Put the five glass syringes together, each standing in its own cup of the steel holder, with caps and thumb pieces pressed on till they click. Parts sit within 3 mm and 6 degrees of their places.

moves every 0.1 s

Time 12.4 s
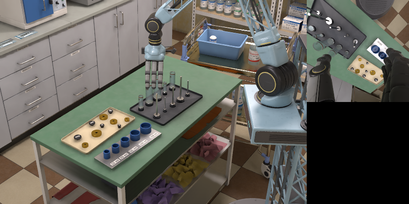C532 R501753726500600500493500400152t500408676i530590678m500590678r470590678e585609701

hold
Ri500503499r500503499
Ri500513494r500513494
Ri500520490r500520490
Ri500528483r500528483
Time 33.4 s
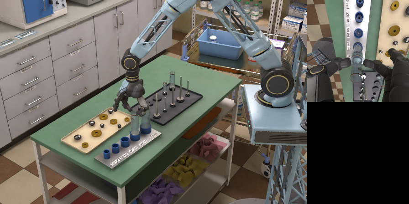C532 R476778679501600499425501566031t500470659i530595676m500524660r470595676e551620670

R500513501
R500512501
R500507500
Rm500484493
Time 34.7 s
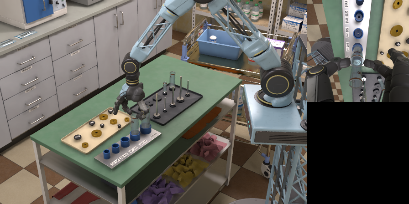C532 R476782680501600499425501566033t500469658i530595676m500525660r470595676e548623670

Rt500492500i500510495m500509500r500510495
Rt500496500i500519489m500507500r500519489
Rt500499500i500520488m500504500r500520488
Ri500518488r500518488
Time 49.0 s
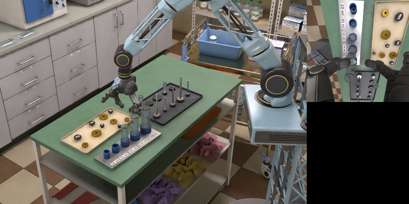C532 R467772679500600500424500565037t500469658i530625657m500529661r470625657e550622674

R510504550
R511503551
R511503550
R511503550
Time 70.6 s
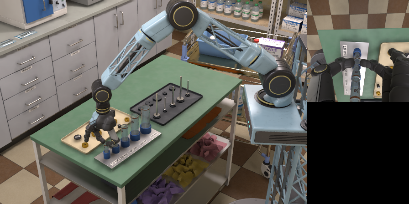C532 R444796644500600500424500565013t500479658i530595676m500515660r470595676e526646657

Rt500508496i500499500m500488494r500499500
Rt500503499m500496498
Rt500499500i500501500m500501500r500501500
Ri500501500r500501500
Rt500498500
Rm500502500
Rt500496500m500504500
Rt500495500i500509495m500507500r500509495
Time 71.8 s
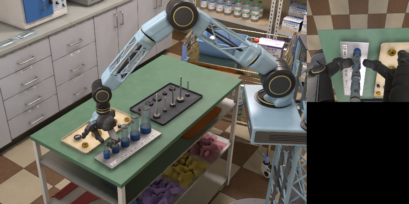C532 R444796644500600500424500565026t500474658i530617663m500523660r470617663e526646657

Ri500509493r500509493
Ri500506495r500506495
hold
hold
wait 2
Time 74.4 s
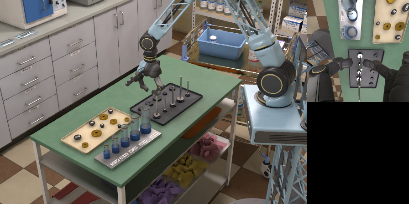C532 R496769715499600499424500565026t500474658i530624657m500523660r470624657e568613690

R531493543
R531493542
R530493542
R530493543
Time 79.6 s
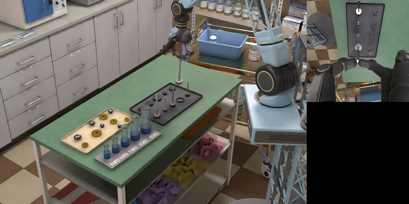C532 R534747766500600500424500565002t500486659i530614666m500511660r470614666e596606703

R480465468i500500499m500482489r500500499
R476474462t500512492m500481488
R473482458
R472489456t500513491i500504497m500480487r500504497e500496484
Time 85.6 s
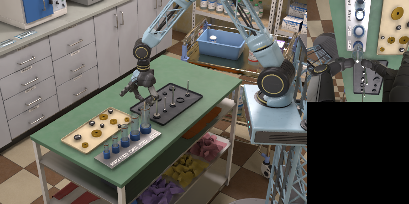C532 R488772694502600498424503565016t500479658i530624658m500518661r470622660e563616687

Ri500501499r500503497
hold
R501490501
R501474502
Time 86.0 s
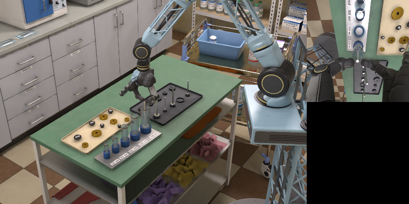C532 R488770694502600498424503565016t500479658i530625657m500518661r470625657e564615687

R506471513e521488502
R514486532e518493512
R519502549500500500500e513499519
R520508553500500501500e510502522
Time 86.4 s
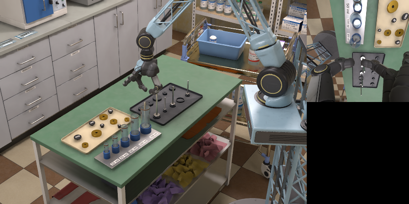C532 R493764707502600499424502565016t500479658i530625657m500518661r470625657e572612690

R520510551501501501500e508503523
R520512550
R516518541501500501500
R510525526
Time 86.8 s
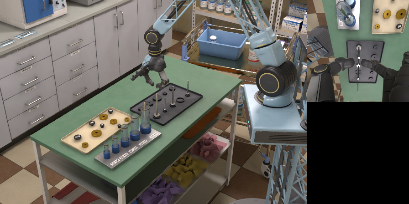C532 R501769727500600499425501566016t500479658i530625657m500518661r470625657e574614701

R505522510
R501511503
hold
hold
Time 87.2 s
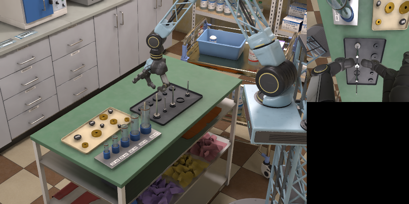C532 R503775730500600499424500566016t500479658i530625657m500518661r470625657e572617704

R500500499
R500505499
R501511500
R501515500
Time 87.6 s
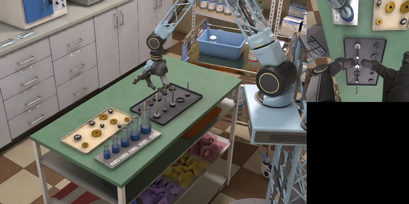C532 R503777730500600500425500566016t500479658i530625657m500518661r470625657e570618704

R500515500
R500511499
R501506499
R501501500
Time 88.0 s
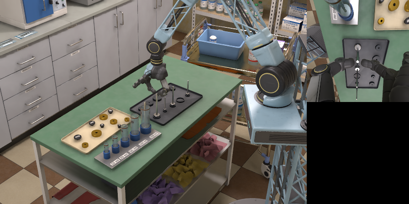C532 R503782730500600500425500566016t500479658i530625657m500518661r470625657e568620705

hold
hold
hold
Rt500502500m500498500
Rt500505500m500494500
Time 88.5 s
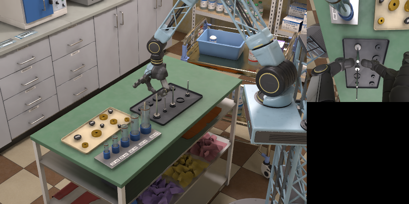C532 R503782730500600500425500566015t500480658i530625657m500518661r470625657e568620705

hold
Rt500505500m500494500
Rt500504499m500494499
Rt500504499m500494499
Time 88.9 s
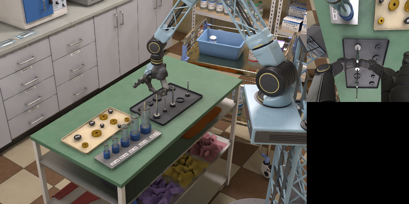C532 R503782730500600500425500566004t500485658i530625657m500511661r470625657e568620705

Rt500501500m500499500
Rt500502498i500498502m500495497r500498502
Rt500503498i500496504m500494497r500496504
Ri500495505r500495504
Rt500504498i500496503m500494497
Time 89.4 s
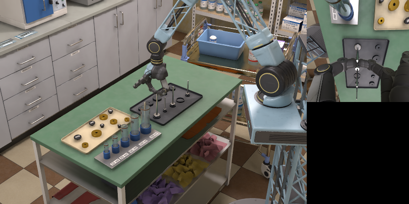C532 R503782730500600500425500566002t500485658i530622660m500510660r470622660e568620705

Ri500498501m500493497
Rt500505497i500499501m500492496r500497503
Ri500496503r500496503
R500500500t500506497m500491495
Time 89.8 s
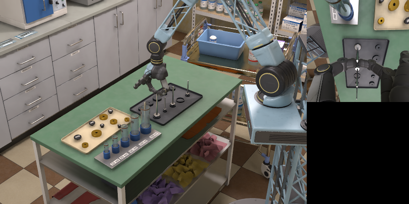C532 R503782730500600500425500566002t500485658i530619662m500510660r470618663e568620705

R500499500i500498502m500490494r500499501
Rt500507496i500497502m500489494r500498501
R500498500
R500496500t500508495i500499501m500488493r500499501
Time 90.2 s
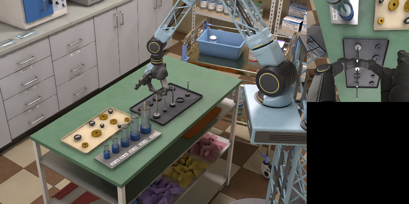C532 R503782730500600500425500566001t500485658i530614666m500510660r470614665e568620705

R500493500i500498501m500487492r500498501
R500481500
R500466500t500509494i500499500m500485491r500499501
R500453499t500510494i500498501r500498501
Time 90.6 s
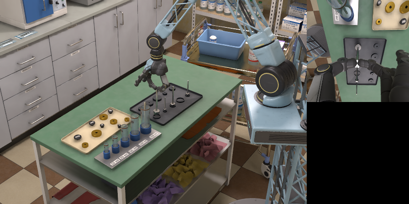C532 R503776730500600500424500566001t500485658i530612667m500510660r470612667e573615702

R500447498
R497446495t500511494i500497502m500483490r500499500e527480482
R494447490t500511493m500483489r500498501e524483481
R490450482e519486479
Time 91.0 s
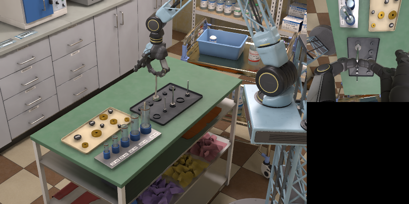C532 R502750728499600500425499566001t500485659i530610668m500510661r470611667e584607694

R486455474t500512492i500498501m500481488r500497502
R482463466
R478472460t500513492i500498502m500480487r500498502
R475479456
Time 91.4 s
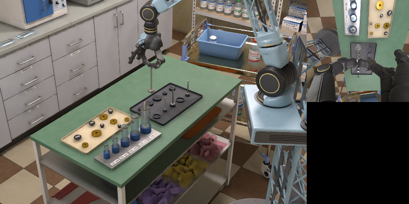C532 R494734714500600500425500566001t500485659i530608669m500510661r470608669e588603685

R475484453t500514491i500498502m500479486r500498501
R475486453i500498501m500478485
R476488453
R476494455t500515490m500477484r500498501
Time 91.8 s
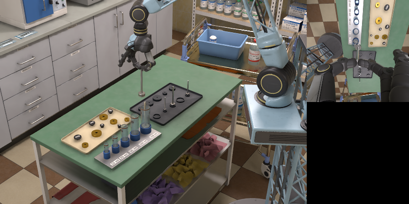C532 R484727694500600500425500566001t500485659i530606671m500510661r470606670e584603679

R477503458i500498501m500476483
R482517469t500516489i500497501r500497502
R490529481m500475482
R496528491e485508506
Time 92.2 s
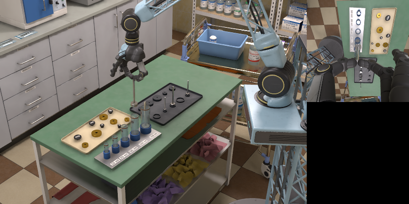C532 R476734680500600500425500566001t500485659i530603672m500510661r470604672e576606677

R499520498t500517488i500498501m500474481r500498501
R501513501t500518488m500473480r500498501
R501510500
R500506500t500518487i500498501m500472479r500498501
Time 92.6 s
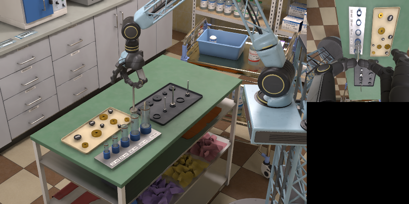C532 R476741679500600500425500566001t500486659i530602673m500510661r470602673e572608678

hold
Rt500519486i500498502m500471477r500498501
hold
R500501500t500520485i500497501m500470476r500497501
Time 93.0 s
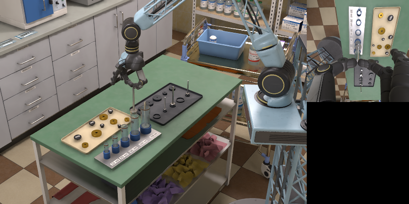C532 R476741679500600500425500566001t500486659i530600674m500510661r470600674e572608679

R499506501499500498500
R499511501498500497500i500498501m500468475r500497501
R498514501
R500515501t500521484i500498501m500467473r500498501
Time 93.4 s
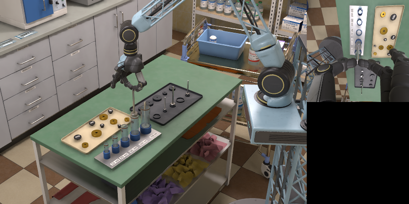C532 R475746680503600498425503566001t500485659i530598675m500510661r470597675e569610680

R501522500
R500531500500500500500
R500541500
R500545500
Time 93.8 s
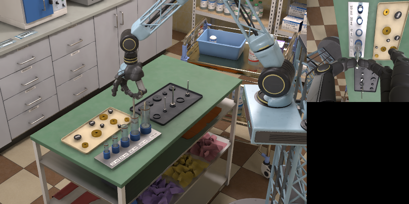C532 R475755680503600498425504566001t500486659i530595676m500510661r470595676e562615682

R500541500
R501537499e480516507
R500531500
R500523501
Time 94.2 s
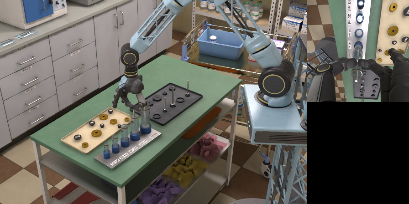C532 R475773680503600498425504566001t500486659i530595676m500510661r470595676e554621685

R501513500
R501506499
R500504499
R500501500
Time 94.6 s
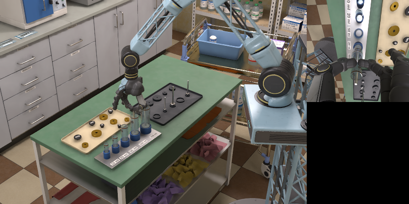C532 R475774680503600498425503566001t500485658i530595676m500510660r470595676e553621685

hold
R500501500
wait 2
Rt500512493m500482489
R501501499t500500499m500499500
Rt500499500m500501500
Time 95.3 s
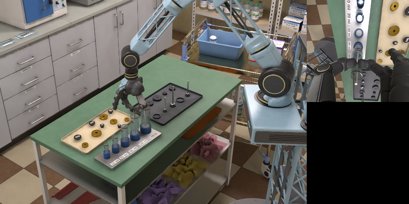C532 R475774679503600498425503566002t500485659i530595676m500509661r470595676e554621684

Rt500499500
R500500500t500499500m500502500
Rt500498500
R500500500t500494500i500502499m500506500r500502499
Rt500493500i500515492m500508500r500514493
